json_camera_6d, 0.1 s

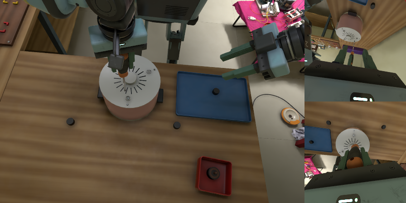R -77 -93 501, -7 40 91, -96 23 -17, 33. L 188 -89 497, -75 23 62, -5 91 -40, 46. Base. Camera 730, 7 -40 -92
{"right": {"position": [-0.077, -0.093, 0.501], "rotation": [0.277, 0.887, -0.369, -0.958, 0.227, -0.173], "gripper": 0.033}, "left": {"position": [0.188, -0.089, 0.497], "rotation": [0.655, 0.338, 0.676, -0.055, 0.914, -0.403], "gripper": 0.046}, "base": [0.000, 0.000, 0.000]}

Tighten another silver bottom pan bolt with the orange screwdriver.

{"right": {"position": [-0.082, -0.104, 0.504], "rotation": [0.682, 0.688, -0.246, -0.728, 0.606, -0.321], "gripper": 0.000}, "left": {"position": [0.188, -0.090, 0.496], "rotation": [0.655, 0.340, 0.675, -0.056, 0.913, -0.404], "gripper": 0.046}, "base": [0.000, 0.000, 0.000]}
